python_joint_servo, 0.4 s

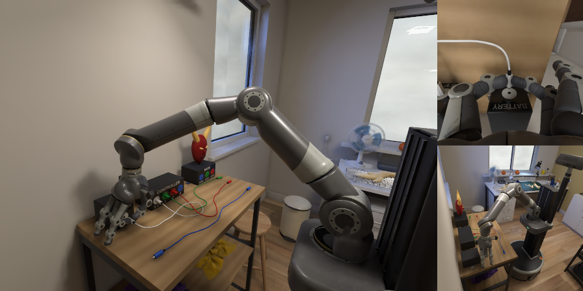R joints 2 43 33 79 -44 71 -71, 685 215 890, 6 5 -100, 7 100 5, 5, tips 0 -17 158, 30 94 177, 0 12 160, -30 95 177. Torso joints 657. Base. Camera 128 614 1342, 47 -85 -25, -87 -50 5
arm.servo_j([0.038, 0.755, 0.570, 1.381, -0.760, 1.234, -1.248])
arm.gripper.move(0.005)
arm.move_thumb(0.000, -0.017, 0.158)
arm.move_index(0.030, 0.094, 0.177)
arm.move_middle(0.000, 0.012, 0.160)
arm.move_ring(-0.030, 0.095, 0.177)
torso.move(0.657)
base.move(0.000, 0.000, 0.000)

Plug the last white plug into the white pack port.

arm.servo_j([0.028, 0.781, 0.562, 1.330, -0.769, 1.261, -1.271])
arm.gripper.move(0.000)
arm.move_thumb(0.000, -0.008, 0.154)
arm.move_middle(0.000, -0.004, 0.150)
arm.move_ring(-0.030, 0.094, 0.177)
